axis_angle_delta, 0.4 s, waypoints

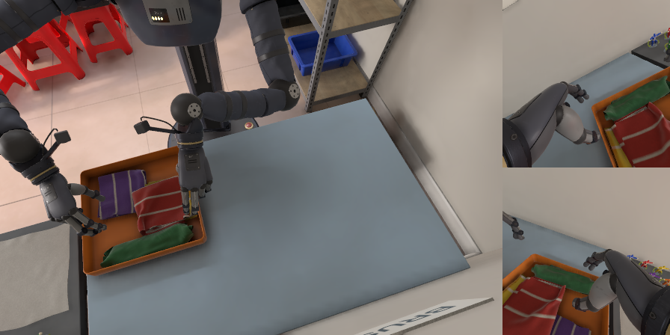R 642 -166 164, 3 41 -91, 96 23 14, 70, tips 15 4 124, 24 89 125, 7 89 125, -10 40 66, -22 39 59. L 602 51 157, 19 -20 -96, -96 -25 -14, 70, tips 15 -4 124, 24 -89 126, 6 -89 125, -10 -41 66, -22 -39 60. Base. Camera 878 229 847, -45 -2 -89, 2 100 -3

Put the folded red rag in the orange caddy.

right position: -8.5 -13.4 4.0; rotation: -0.62 -0.40 -0.68 14.9; gripper: 7.0; thumb: 0.0 0.0 0.0; index: 0.0 0.0 0.0; middle: 0.0 0.0 0.0; ring: 0.0 0.0 0.0; little: 0.0 0.0 -0.1
left position: -8.0 8.9 3.1; rotation: 0.74 -0.38 -0.56 8.7; gripper: 7.0; thumb: 0.0 0.0 0.0; index: 0.0 0.0 0.0; middle: 0.0 0.0 0.0; ring: 0.0 0.0 0.0; little: 0.1 0.0 -0.1
base: 0.0 0.0 0.0
